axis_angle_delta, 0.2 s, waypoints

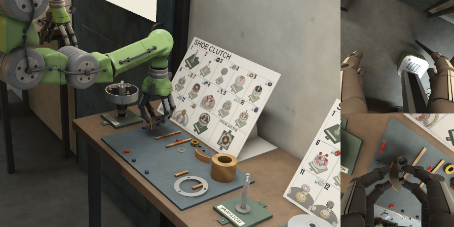R 536 -114 66, 0 0 -100, 52 -85 0, 24, tips 19 -20 146, 18 20 146, -18 18 146, -18 -19 146. L 442 438 168, 0 0 -100, 34 -94 0, 126, tips 18 74 147, 18 -74 147, -18 -74 147, -18 74 147. Base. Camera -272 -1279 762, 54 73 -43, 82 -57 5

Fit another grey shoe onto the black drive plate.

right position: -0.1 0.9 4.3; rotation: 0.03 0.12 -0.99 4.5; gripper: 0.9; thumb: 0.0 1.5 -0.6; index: 0.0 -2.5 -1.0; middle: 0.0 -2.3 -1.0; ring: 0.0 2.3 -1.0
left position: -0.1 0.0 0.0
base: 0.0 0.0 0.0
